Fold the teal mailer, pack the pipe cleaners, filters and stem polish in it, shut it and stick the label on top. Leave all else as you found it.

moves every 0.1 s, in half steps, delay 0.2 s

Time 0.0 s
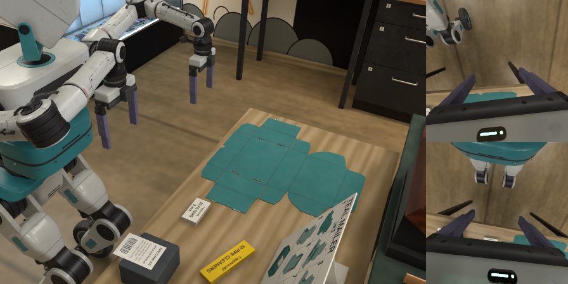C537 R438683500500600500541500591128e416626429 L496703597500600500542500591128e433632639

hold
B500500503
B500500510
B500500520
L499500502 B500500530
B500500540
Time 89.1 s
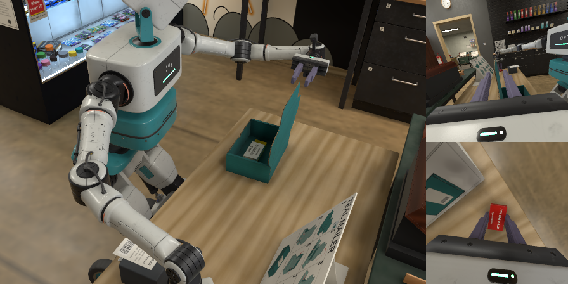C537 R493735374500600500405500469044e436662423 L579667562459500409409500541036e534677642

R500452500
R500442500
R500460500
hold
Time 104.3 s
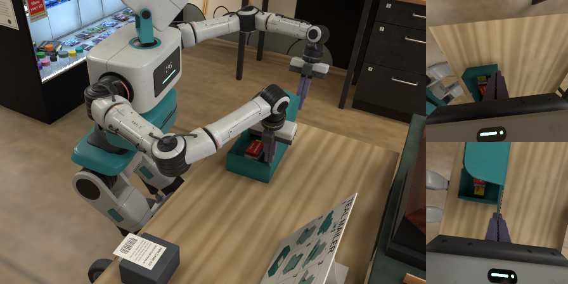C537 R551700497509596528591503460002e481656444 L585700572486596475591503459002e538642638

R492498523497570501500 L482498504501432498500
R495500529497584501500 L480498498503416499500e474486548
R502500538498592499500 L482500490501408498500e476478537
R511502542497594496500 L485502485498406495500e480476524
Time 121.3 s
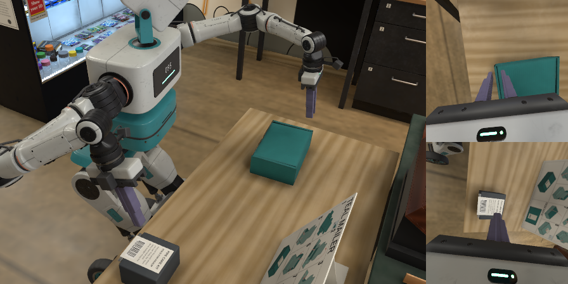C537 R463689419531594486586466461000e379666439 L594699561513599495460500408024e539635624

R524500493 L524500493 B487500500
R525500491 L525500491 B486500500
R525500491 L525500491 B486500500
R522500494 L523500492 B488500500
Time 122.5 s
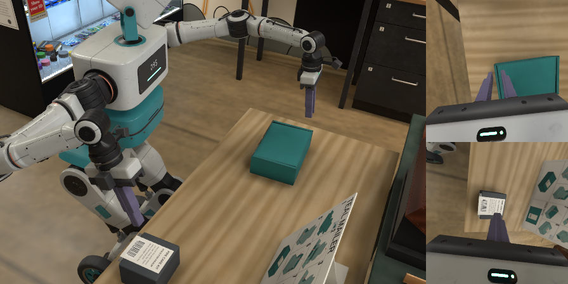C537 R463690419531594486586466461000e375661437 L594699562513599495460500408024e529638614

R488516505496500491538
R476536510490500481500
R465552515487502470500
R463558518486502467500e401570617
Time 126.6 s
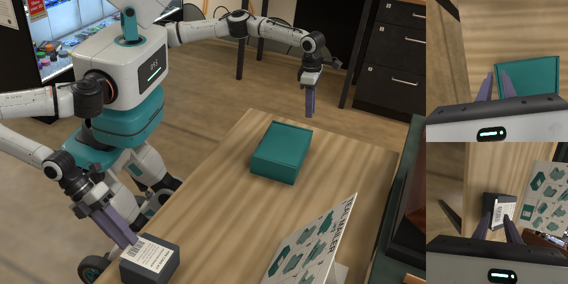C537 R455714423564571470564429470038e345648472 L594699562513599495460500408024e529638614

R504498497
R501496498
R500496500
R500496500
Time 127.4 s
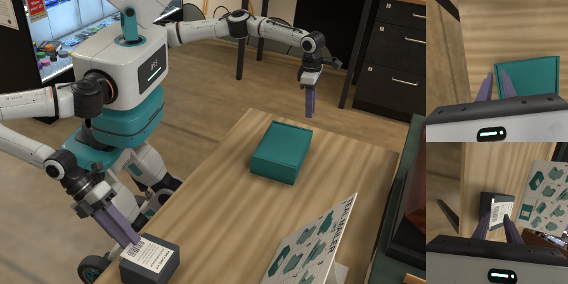C537 R457713422564571470564430470038e346648470 L594699562513599495460500408024e529638614

hold
hold
R504494497
R506488497
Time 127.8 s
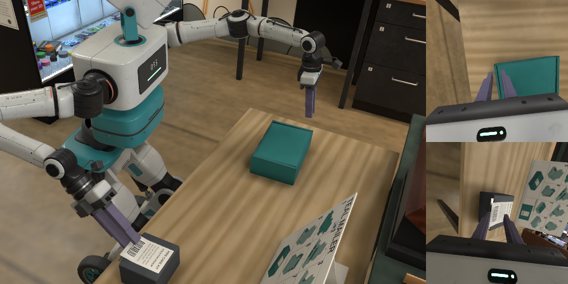C537 R457712422564571470564430470038e346648470 L594699562513599495460500408024e529638614

R510490494
R513494493500500500486
R515496492
R518502492499500497473
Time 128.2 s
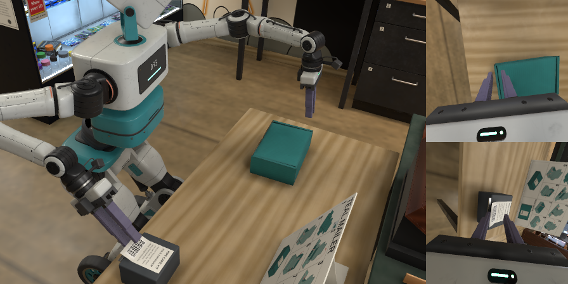C537 R457710422563571470565430470039e346648469 L594699562513599495460500408024e529638614

R518508492
R519514490497500496473
R508516493
R500508500499500497492
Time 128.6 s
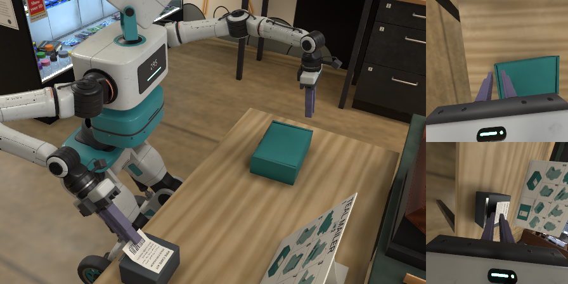C537 R460711421564571471565430470007e347648467 L594699562513599495460500408024e529638614

R497508501
R495508502
hold
hold
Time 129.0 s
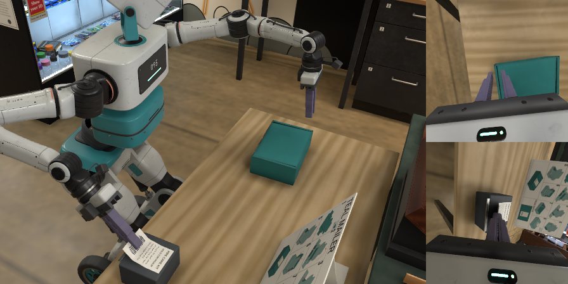C537 R460713420564571470564429470000e348649465 L594699562513599495460500408024e529638614

hold
R499496502
R500488500
R503480499e503504499
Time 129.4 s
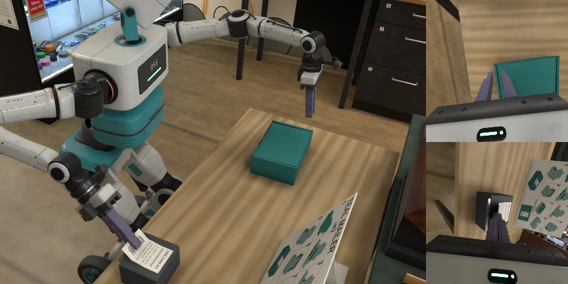C537 R460713420564570470564429470000e348649466 L594699562513599495460500408024e529638614

R509474496
R515470492
R519466490
R521462491
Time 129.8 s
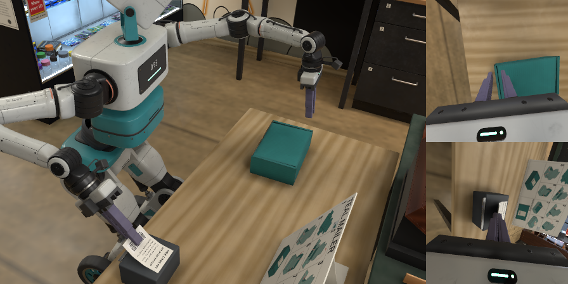C537 R461708420564571470564429470000e348649466 L594699562513599495460500408024e529638614

R524456490
R524450490
R518446492e516506479
R513446493
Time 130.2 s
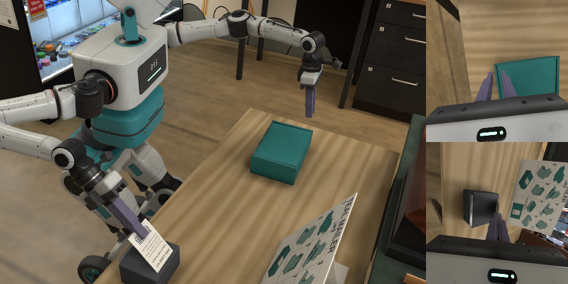C537 R466699418564571470564429470000e351648461 L594699562513599495460500408024e529638614

R507458495
R503476499
R500490500
R500496500
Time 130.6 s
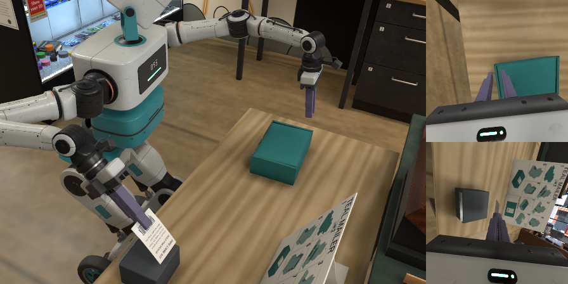C537 R468689417564571470564429470000e353648458 L594699562513599495460500408024e529638614

hold
hold
R525498520
R551494544
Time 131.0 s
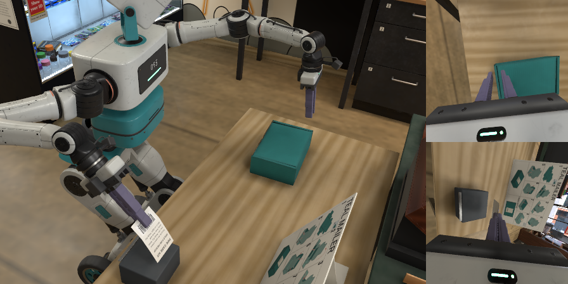C537 R468688417564571470564429470000e353648458 L594699562513599495460500408024e529638614

R575492563499498502500
R589490575e586508417
R596492584500498500500e610518410
R595490585501498498500e630524416
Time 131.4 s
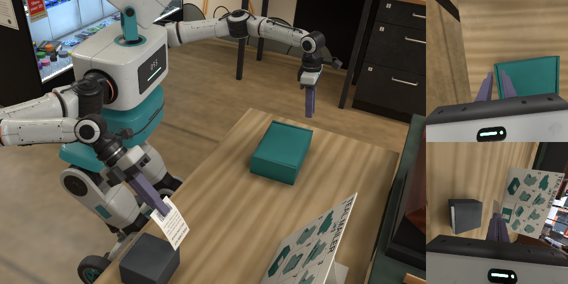C537 R481687427564571471565430471000e360647449 L594699562513599495460500408024e529638614

R589492587501498498500
R587494592
R582498597
R580500600
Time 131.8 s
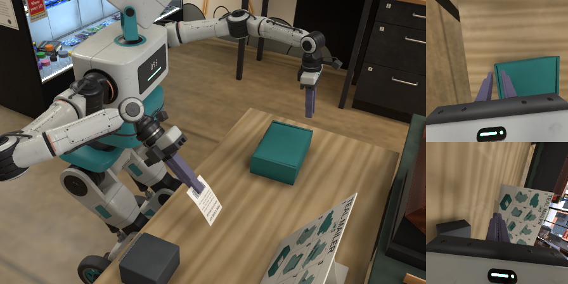C537 R501685446565571472565429471000e388652431 L594699562513599495460500408024e529638614

R577498601
R576500603e671512533
R575502604e657498551
R574500603e639496562
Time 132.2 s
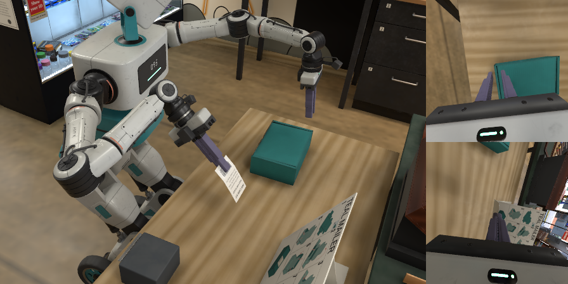C537 R518685468565571472565429471000e428659428 L594699562513599495460500408024e529638614

R574500603500498500500e623484571
R575500602e603458574 Le500500500
R575500602e590454578
R575500602e582470588
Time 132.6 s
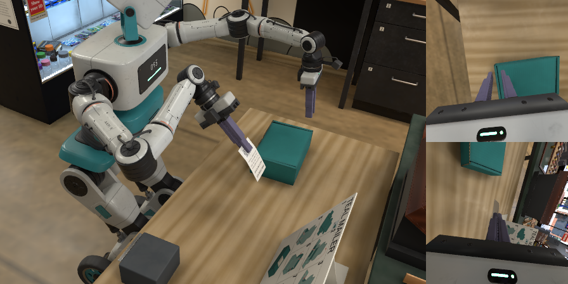C537 R535685490564571471565430471000e460658441 L594699562513599495460500408024e529638614

R576502603
R576500603
R575498602
R573504601
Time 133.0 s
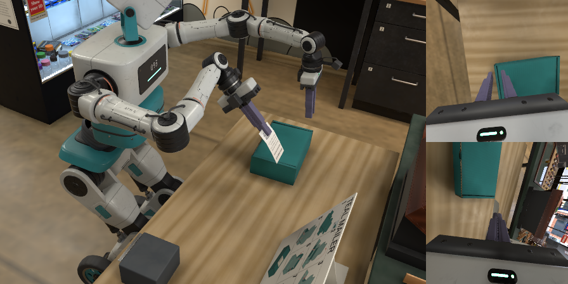C537 R549685509564571471565430471000e479651460 L594699562513599495460500408024e529638614

R566518592
R556532578
R534544546
R513546518
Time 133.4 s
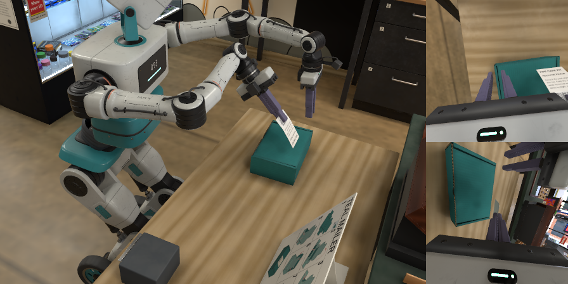C537 R566688533564571471565430471000e490649483 L594699562513599495460500408024e529638614

R503536504
R502522501
hold
hold
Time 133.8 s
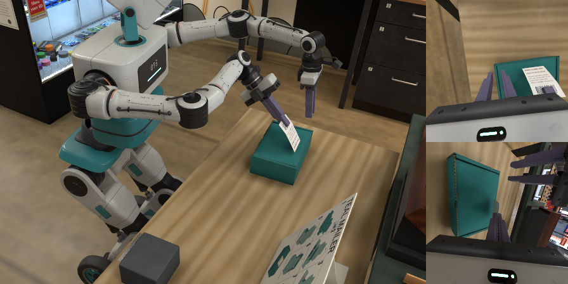C537 R569696537565571472565429472000e491653490 L594699561513599495460500408024e529638614

hold
R501516498 L489504478
R498530499 L478510456
R489534503 L469514435
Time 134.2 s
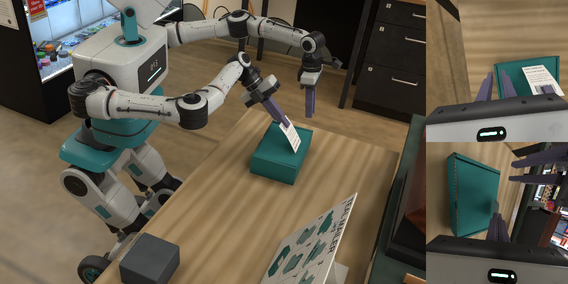C537 R570696537565571472565429472000e491654490 L594699562513599495460500408024e529638614

R476530510 L463516425
R474530511 L458518418e493502453
R476532510 L459522421e493502451
R483534507 L465534434
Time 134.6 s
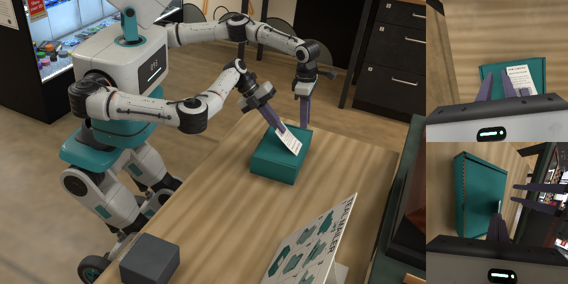C537 R567703538565571472565429472000e491657489 L588702549513599495460500408024e528639608

R487532507 L472546451
R493530505 L483544473
R496522503 L491538491
R499512502 L498528499
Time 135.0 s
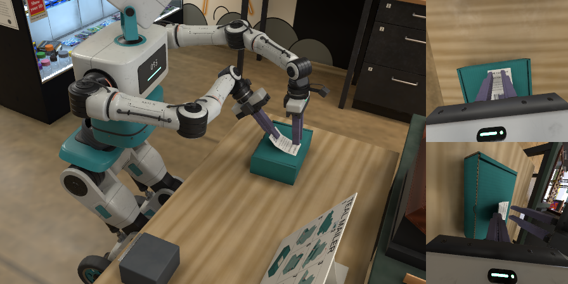C537 R563711540565571472565429472000e491661489 L579711533513599495460501408024e527642598

L500522500
L500512500
R500500500500500500512 L502508501
hold
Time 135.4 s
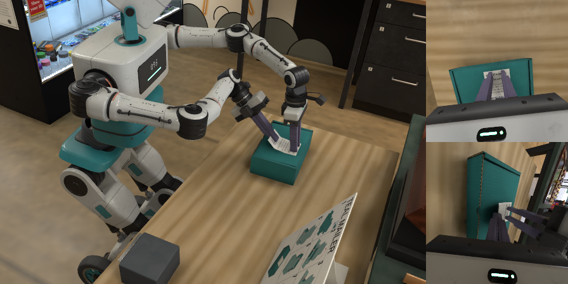C537 R563713540565571472565429472000e491662489 L579716533513599495460500408024e528645598

hold
hold
R498498499
R489488503e500502500
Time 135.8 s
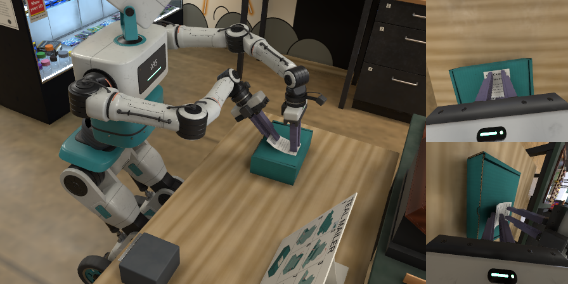C537 R562713540565571472565429472012e491662489 L579716533513599495460500408024e528645598

R479476509e501496503
R470468513e503476504
R464468517e504458505
R446494523502500505500e504474509 Le499500502
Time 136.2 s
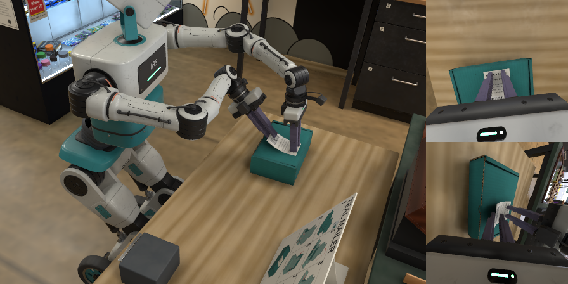C537 R560710541565571472565429472012e491662489 L579716533513599495460500408024e528645598

R432526529503502511500e503486515
R453556520e501502510
R485576506501500503500
R505566498 L499508502
